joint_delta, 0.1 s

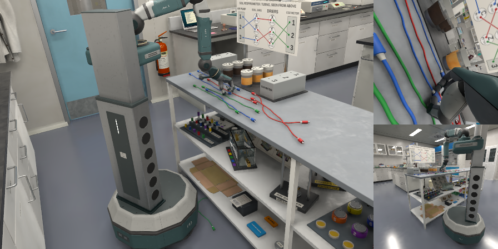R joints 44 66 116 -45 -35, 403 -343 798, -11 -37 -92, 96 -29 1, 2, tips 18 33 106, 19 58 107, 6 43 70. Torso joints 762. Base. Camera -1040 -1137 1437, 71 55 -44, 58 -81 -8

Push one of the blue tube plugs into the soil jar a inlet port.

R493519509431397498t500502499i500498500m500500498 B500500500
